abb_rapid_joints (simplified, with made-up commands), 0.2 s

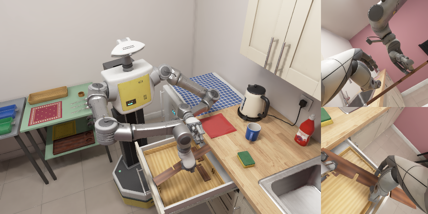R joints 91 33 -80 88 90 -80 76, 653 9 1023, -52 5 -85, 85 -2 -52, 21, tips 15 24 123, 17 75 123, 7 48 68, -11 46 60. L joints 37 50 -58 130 -29 -65 83, 621 118 1093, 78 -18 -60, -59 13 -80, 39, tips 14 -23 134, 25 -78 136, 7 -78 135, -11 -43 72. Torso joints 744. Base. Camera 1227 -428 1955, -69 38 -61, 52 85 -6
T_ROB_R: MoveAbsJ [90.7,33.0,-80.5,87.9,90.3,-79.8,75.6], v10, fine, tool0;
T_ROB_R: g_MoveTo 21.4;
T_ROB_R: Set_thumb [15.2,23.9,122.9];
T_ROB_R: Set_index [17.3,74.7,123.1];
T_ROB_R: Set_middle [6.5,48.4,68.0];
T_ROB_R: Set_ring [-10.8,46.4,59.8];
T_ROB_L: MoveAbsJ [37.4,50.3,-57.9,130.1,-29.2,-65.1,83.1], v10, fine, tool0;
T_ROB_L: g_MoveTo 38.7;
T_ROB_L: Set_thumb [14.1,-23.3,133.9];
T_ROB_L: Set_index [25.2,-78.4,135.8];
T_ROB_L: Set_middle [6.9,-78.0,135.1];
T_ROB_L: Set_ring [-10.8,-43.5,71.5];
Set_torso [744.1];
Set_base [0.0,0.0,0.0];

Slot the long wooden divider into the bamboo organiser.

T_ROB_R: MoveAbsJ [92.7,30.2,-79.2,79.3,95.3,-84.8,81.2], v200, fine, tool0;
T_ROB_R: g_MoveTo 6.3;
T_ROB_R: Set_thumb [16.2,33.5,120.6];
T_ROB_R: Set_index [18.2,67.4,120.8];
T_ROB_R: Set_ring [-10.8,46.4,59.7];
T_ROB_L: MoveAbsJ [36.7,46.9,-58.5,128.6,-35.2,-63.7,83.5], v150, fine, tool0;
T_ROB_L: Set_thumb [14.3,-22.9,133.8];
T_ROB_L: Set_index [25.6,-78.7,135.7];
T_ROB_L: Set_middle [6.4,-77.9,135.4];
T_ROB_L: Set_ring [-10.3,-43.4,71.5];
